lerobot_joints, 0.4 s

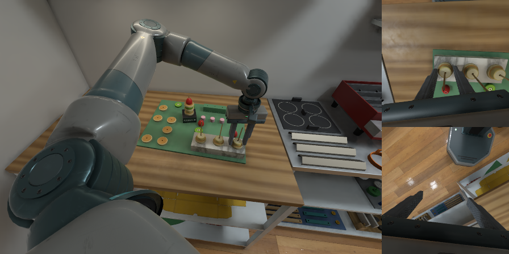R joints 84 47 -57 127 -76 115 -99, 463 -242 238, 0 0 -100, 0 100 0, 128. L joints 102 47 -113 114 -88 75 -69, 550 254 70, -1 0 -100, -72 69 1, 46. Torso joints 670. Base. Head 47 44. Camera 112 60 579, 49 53 -70, 73 -68 0
{"right_j1.pos": 83.7, "right_j2.pos": 47.2, "right_j3.pos": -57.1, "right_j4.pos": 126.6, "right_j5.pos": -76.0, "right_j6.pos": 115.1, "right_j7.pos": -98.7, "right_grip.pos": 100, "left_j1.pos": 102.3, "left_j2.pos": 47.2, "left_j3.pos": -112.5, "left_j4.pos": 113.8, "left_j5.pos": -87.5, "left_j6.pos": 74.5, "left_j7.pos": -69.1, "left_grip.pos": 36, "t1.pos": 670.1, "forward.pos": 0.0, "left.pos": 0.0, "turn_left.pos": 0.0, "pan.pos": 47.0, "tilt.pos": 44.0}

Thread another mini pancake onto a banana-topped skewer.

{"right_j1.pos": 83.7, "right_j2.pos": 47.2, "right_j3.pos": -57.1, "right_j4.pos": 126.6, "right_j5.pos": -75.9, "right_j6.pos": 115.0, "right_j7.pos": -98.7, "right_grip.pos": 100, "left_j1.pos": 105.5, "left_j2.pos": 48.0, "left_j3.pos": -110.7, "left_j4.pos": 114.3, "left_j5.pos": -84.1, "left_j6.pos": 77.7, "left_j7.pos": -69.8, "left_grip.pos": 36, "t1.pos": 670.2, "forward.pos": 0.0, "left.pos": 0.0, "turn_left.pos": 0.0, "pan.pos": 46.9, "tilt.pos": 44.0}
